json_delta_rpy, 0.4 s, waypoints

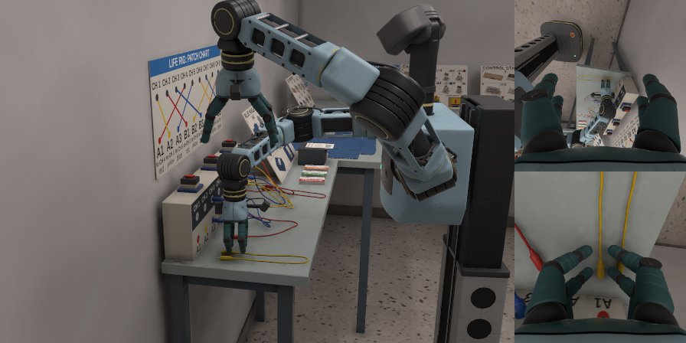R 496 -20 28, -2 0 -100, -3 100 0, 20, tips 18 -18 131, 19 18 131, -19 19 131, -19 -19 131. L 439 275 404, 2 -21 -98, 100 8 0, 112, tips 19 66 131, 19 -66 131, -19 -66 131, -19 66 131. Base. Camera 289 1290 638, 11 -95 -29, -99 -11 -1

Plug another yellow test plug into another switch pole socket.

{"right": {"position": {"x": -0.8, "y": -0.1, "z": -15.0}, "rotation": {"roll": 0.3, "pitch": 0.4, "yaw": 0.0}, "middle": {"middle_x": 0.0, "middle_y": 0.3, "middle_z": -0.3}, "ring": {"ring_x": 0.0, "ring_y": -0.3, "ring_z": -0.3}}, "left": {"position": {"x": -0.1, "y": -0.1, "z": -0.3}, "rotation": {"roll": 0.1, "pitch": 0.0, "yaw": 0.0}}}
